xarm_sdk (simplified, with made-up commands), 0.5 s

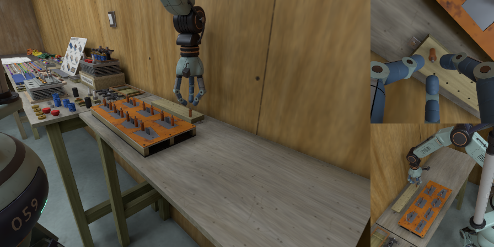R 376 416 49, 0 0 -100, -77 63 0, 23, tips 0 -20 147, 17 9 146, -17 10 146. Base. Camera 343 -292 289, 2 91 -42, 100 -3 -2
arm.set_servo_cartesian([375.6, 416.0, 48.8, 180.0, 0.3, -129.4])
arm.set_gripper_position(139)
arm.move_thumb(0.0, -19.8, 146.6)
arm.move_index(17.2, 9.5, 146.2)
arm.move_middle(-16.8, 9.7, 146.2)
base.move(0.0, 0.0, 0.0)

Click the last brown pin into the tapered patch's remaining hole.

arm.set_servo_cartesian([375.3, 416.0, 24.5, 179.9, 0.3, -129.4])
arm.set_gripper_position(130)
arm.move_thumb(0.0, -17.2, 146.5)
arm.move_index(15.2, 8.4, 146.2)
arm.move_middle(-15.3, 8.7, 146.2)
